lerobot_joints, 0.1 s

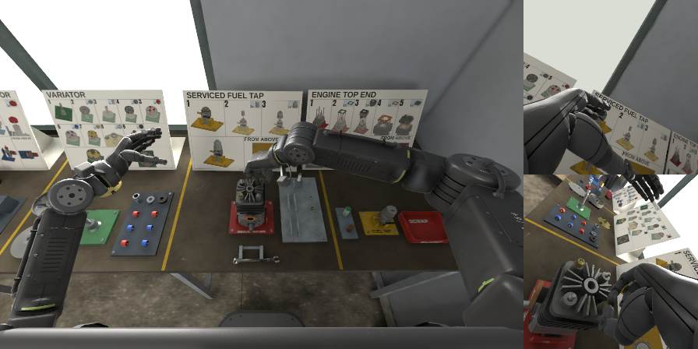R joints 68 33 -84 104 67 -52 7, 479 8 184, 0 0 -100, 42 91 0, 0, tips 15 31 91, 17 49 92, 6 37 59, -8 34 53, -17 34 48. L joints -7 34 14 116 85 -37 31, 504 255 298, 38 -90 -22, -92 -35 -17, 81, tips 13 10 103, 18 -89 104, 3 -89 105, -11 -90 102, -24 -88 86. Torso joints 814. Base. Head 0 53. Camera 128 1 676, 60 0 -80, 0 -100 0
{"right_j1.pos": 68.3, "right_j2.pos": 32.7, "right_j3.pos": -83.7, "right_j4.pos": 104.5, "right_j5.pos": 66.5, "right_j6.pos": -52.3, "right_j7.pos": 7.1, "right_grip.pos": 0, "right_thumb_x.pos": 14.6, "right_thumb_y.pos": 31.3, "right_thumb_z.pos": 90.6, "right_index_x.pos": 16.8, "right_index_y.pos": 49.5, "right_index_z.pos": 91.9, "right_middle_x.pos": 5.6, "right_middle_y.pos": 37.4, "right_middle_z.pos": 58.6, "right_ring_x.pos": -8.4, "right_ring_y.pos": 33.9, "right_ring_z.pos": 52.8, "right_little_x.pos": -17.4, "right_little_y.pos": 33.8, "right_little_z.pos": 47.7, "left_j1.pos": -6.8, "left_j2.pos": 33.6, "left_j3.pos": 13.7, "left_j4.pos": 116.5, "left_j5.pos": 84.7, "left_j6.pos": -37.1, "left_j7.pos": 31.5, "left_grip.pos": 100, "left_thumb_x.pos": 12.6, "left_thumb_y.pos": 10.3, "left_thumb_z.pos": 103.3, "left_index_x.pos": 17.8, "left_index_y.pos": -89.0, "left_index_z.pos": 104.3, "left_middle_x.pos": 3.3, "left_middle_y.pos": -89.5, "left_middle_z.pos": 105.3, "left_ring_x.pos": -10.6, "left_ring_y.pos": -90.1, "left_ring_z.pos": 102.1, "left_little_x.pos": -23.6, "left_little_y.pos": -87.9, "left_little_z.pos": 85.7, "t1.pos": 814.4, "forward.pos": 0.0, "left.pos": 0.0, "turn_left.pos": 0.0, "pan.pos": -0.1, "tilt.pos": 52.8}

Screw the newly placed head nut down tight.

{"right_j1.pos": 68.3, "right_j2.pos": 32.8, "right_j3.pos": -83.8, "right_j4.pos": 104.5, "right_j5.pos": 66.4, "right_j6.pos": -52.3, "right_j7.pos": 7.2, "right_grip.pos": 8, "right_thumb_x.pos": 15.5, "right_thumb_y.pos": 26.4, "right_thumb_z.pos": 89.6, "right_index_x.pos": 14.9, "right_index_y.pos": 54.4, "right_index_z.pos": 90.9, "right_middle_x.pos": 5.6, "right_middle_y.pos": 37.4, "right_middle_z.pos": 57.9, "right_ring_x.pos": -8.4, "right_ring_y.pos": 33.8, "right_ring_z.pos": 52.7, "right_little_x.pos": -17.0, "right_little_y.pos": 33.8, "right_little_z.pos": 47.9, "left_j1.pos": -6.8, "left_j2.pos": 33.6, "left_j3.pos": 13.7, "left_j4.pos": 116.5, "left_j5.pos": 84.7, "left_j6.pos": -37.1, "left_j7.pos": 31.5, "left_grip.pos": 100, "left_thumb_x.pos": 12.6, "left_thumb_y.pos": 10.3, "left_thumb_z.pos": 103.3, "left_index_x.pos": 17.8, "left_index_y.pos": -89.0, "left_index_z.pos": 104.3, "left_middle_x.pos": 3.3, "left_middle_y.pos": -89.5, "left_middle_z.pos": 105.3, "left_ring_x.pos": -10.6, "left_ring_y.pos": -90.1, "left_ring_z.pos": 102.1, "left_little_x.pos": -23.6, "left_little_y.pos": -87.9, "left_little_z.pos": 85.7, "t1.pos": 814.3, "forward.pos": 0.0, "left.pos": 0.0, "turn_left.pos": 0.0, "pan.pos": -0.1, "tilt.pos": 52.8}
